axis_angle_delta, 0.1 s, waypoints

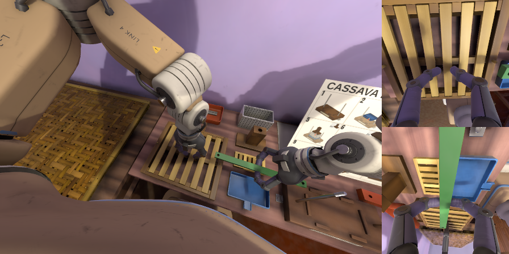R 279 -143 71, 9 35 -93, -100 6 -8, 12, tips 0 -15 129, 0 13 130. L 280 73 52, 1 -1 -100, -6 -100 1, 18, tips 0 18 147, 0 -16 147. Base. Head 16 55. Camera 99 18 496, 55 16 -82, 27 -96 0

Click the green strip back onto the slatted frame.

right position: 0.3 5.6 -0.8; rotation: -0.97 0.01 -0.23 0.1; gripper: 0.0; thumb: 0.0 1.8 -1.1; index: 0.0 -2.8 -2.2
left position: 2.0 7.3 3.1; rotation: -0.94 -0.32 0.08 0.5; gripper: 1.5; thumb: 0.0 -0.2 -0.1; index: 0.0 0.1 0.0
base: 0.0 0.0 0.0
head: 0.2 -0.1
